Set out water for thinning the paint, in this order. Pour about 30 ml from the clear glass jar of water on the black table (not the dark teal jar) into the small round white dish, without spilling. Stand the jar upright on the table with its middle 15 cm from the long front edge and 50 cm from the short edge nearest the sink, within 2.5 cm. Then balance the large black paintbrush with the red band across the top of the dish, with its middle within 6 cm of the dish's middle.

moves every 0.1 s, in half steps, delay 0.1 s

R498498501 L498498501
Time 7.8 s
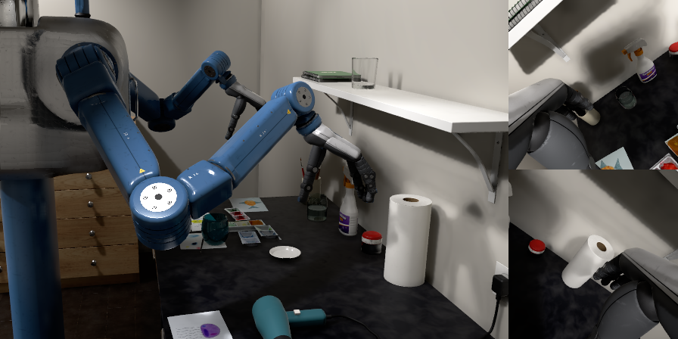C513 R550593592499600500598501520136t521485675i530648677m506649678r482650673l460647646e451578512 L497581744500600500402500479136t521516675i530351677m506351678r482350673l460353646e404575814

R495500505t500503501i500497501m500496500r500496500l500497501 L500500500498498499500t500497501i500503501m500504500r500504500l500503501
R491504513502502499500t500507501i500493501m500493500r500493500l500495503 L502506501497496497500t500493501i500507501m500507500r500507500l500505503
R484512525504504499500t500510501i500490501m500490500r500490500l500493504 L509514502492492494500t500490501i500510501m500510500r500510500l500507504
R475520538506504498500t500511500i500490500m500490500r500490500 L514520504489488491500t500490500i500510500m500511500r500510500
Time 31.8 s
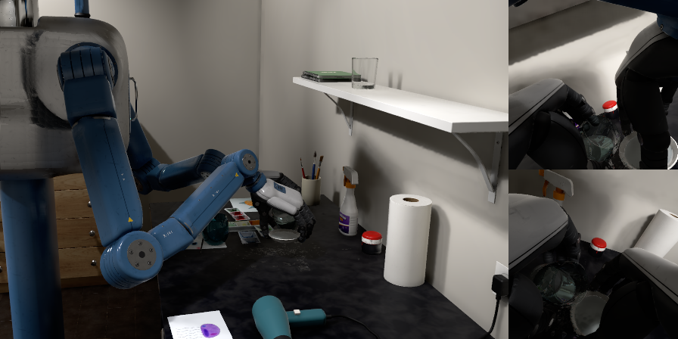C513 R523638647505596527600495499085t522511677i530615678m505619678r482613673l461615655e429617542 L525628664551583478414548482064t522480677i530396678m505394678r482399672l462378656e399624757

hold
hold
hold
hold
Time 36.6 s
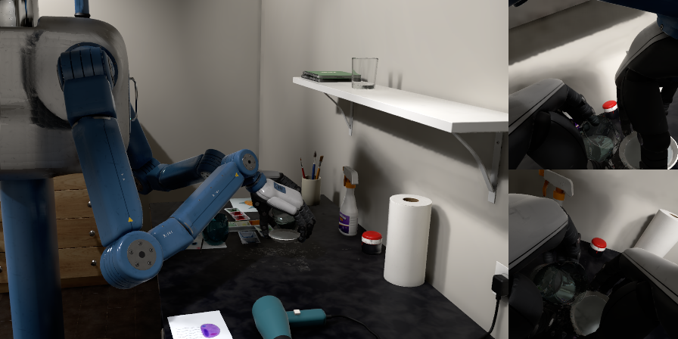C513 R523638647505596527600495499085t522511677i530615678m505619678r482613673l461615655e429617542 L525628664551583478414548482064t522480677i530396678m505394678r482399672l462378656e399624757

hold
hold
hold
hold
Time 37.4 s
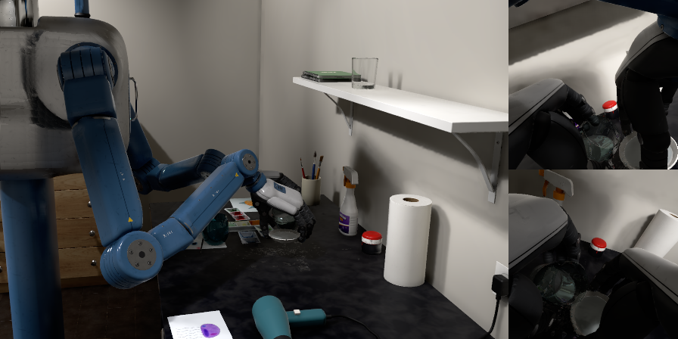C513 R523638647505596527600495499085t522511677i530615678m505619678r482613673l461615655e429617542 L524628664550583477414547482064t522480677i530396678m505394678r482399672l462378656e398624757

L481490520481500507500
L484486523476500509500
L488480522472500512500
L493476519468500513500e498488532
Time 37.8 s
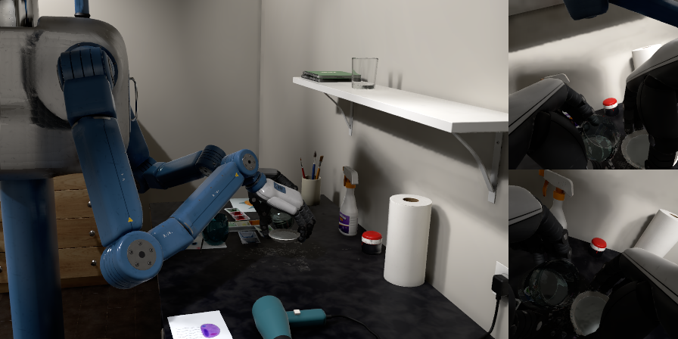C513 R523638647505596527600495499085t522511677i530615678m505619678r482613673l461615655e429617542 L521627667546582467412540476064t522480677i530396678m505394678r482399672l462378656e394624761

L499474513466502514500
L505478511469504515500
L509480510469506515500
L510484512471508514500
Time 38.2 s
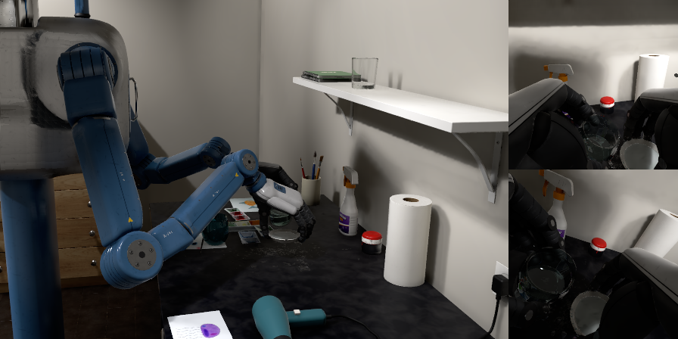C513 R523638647505596527600495499085t522511677i530615678m505619678r482613673l461615655e429617542 L521623669537577447408524470064t522480677i530396678m505394678r482399672l462378656e394621767

L509488510472508512500
L508488508476506511500
L507490509480506510500
L504490507484504509500
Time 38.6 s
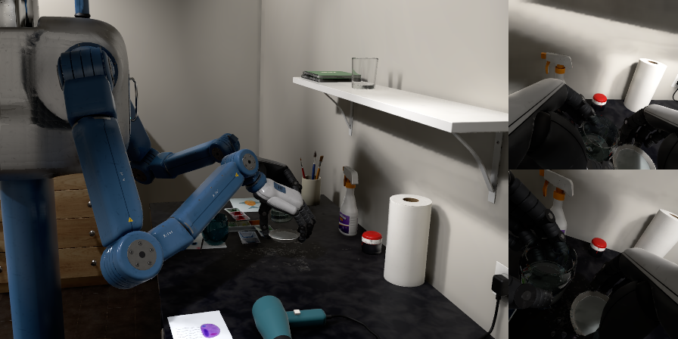C513 R523638647505596527600495499085t522511677i530615678m505619678r482613673l461615655e429617542 L522620670527568431405509472064t522480677i530396678m505394678r482399672l462378656e396618773

L504494505487504506500
L501494502490502503500
L501494502494500502500
hold
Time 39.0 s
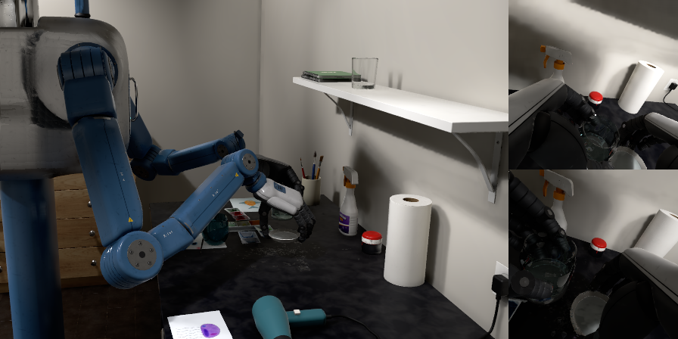C513 R523638647505596527600495499085t522511677i530615678m505619678r482613673l461615655e429617542 L523619670521561424403502474064t522480677i530396678m505394678r482399672l462378656e397615776

hold
hold
hold
hold
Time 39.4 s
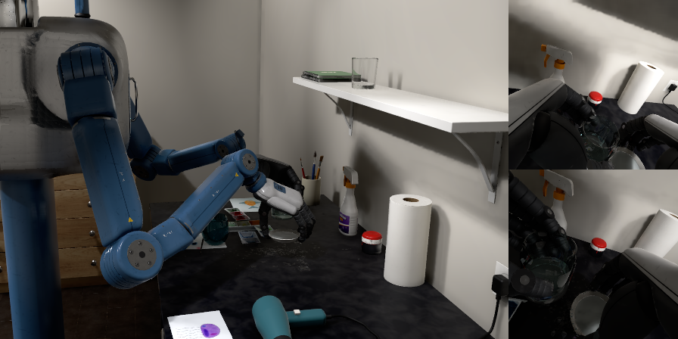C513 R523638647505596527600495499085t522511677i530615678m505619678r482613673l461615655e429617542 L523618670521561423404501474064t522480677i530396678m505394678r482399672l462378656e397615776

hold
L498498499
hold
hold
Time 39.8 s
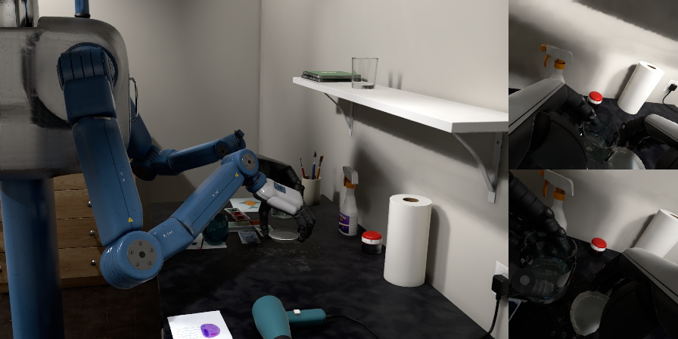C513 R523638647505596527600495499085t522511677i530615678m505619678r482613673l461615655e429617542 L524618670521561423404501474064t522480677i530396678m505394678r482399672l462378656e397616776

hold
hold
R498500501
R498504501
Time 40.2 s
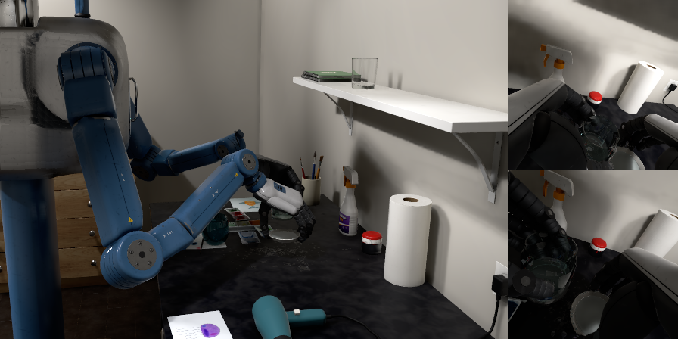C513 R523638647505596527600495499085t522511677i530615678m505619678r482613673l461615655e429617542 L524619670521561423404501474064t522480677i530396678m505394678r482399672l462378656e397616776

R498510501
R498514499
R498520499
R498526501
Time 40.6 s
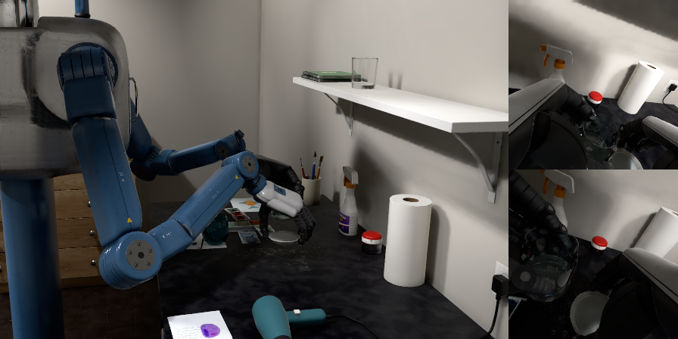C513 R523640647505596527600495499085t522511677i530615678m505619678r482613673l461615655e428617542 L523619670521561423404501474064t522480677i530396678m505394678r482399672l462378656e397616776

R500528500499502498500
R498528501e494502500
R498526501e496500499
R498524499498500501500
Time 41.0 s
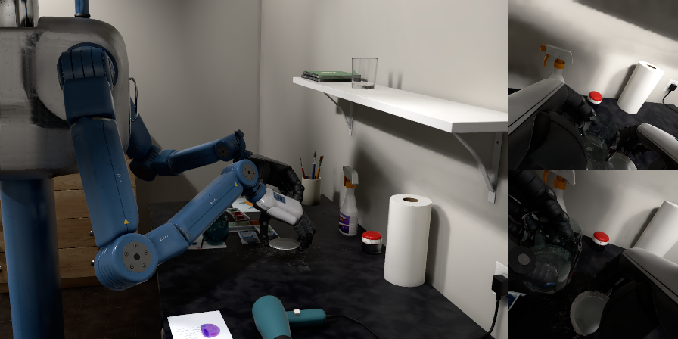C513 R523646647506596527600495498085t522511677i530615678m505619678r482613673l461615655e426618542 L523619670521561423404501474064t522480677i530396678m505394678r482399672l462378656e397616776

R498518499
R498512501
R500508500
R500504500t500509500m500496500
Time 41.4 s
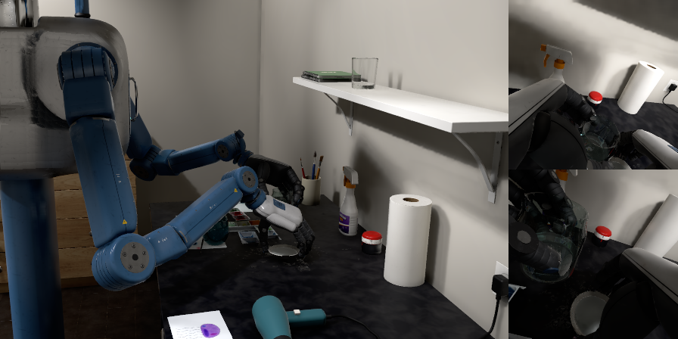C513 R523651647505596526600495498085t522511677i530615678m505619678r482613673l461615655e425618542 L524619670521561423404501474064t522480677i530396678m505394678r482399672l462378656e397616776

Rt500503500i500499500m500499500
Rt500499500i500501500m500501500r500501500
Rl500501500
Rt500499500i500501500m500501500r500502500l500502500
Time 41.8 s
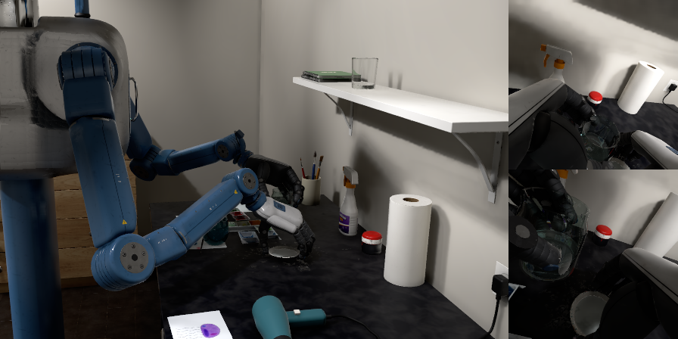C513 R523652647505596526600495498086t522510677i530616678m505620679r482613673l461615655e424618542 L523619670521561423404501474064t522480677i530396678m505394678r482399672l462378656e397616776

Ri500501500m500501500
Rt500497500i500503500m500503500r500503500l500504500
Rt500494500i500509500m500506500r500508500l500508500
Rt500492500i500513500m500509500r500514500l501511499
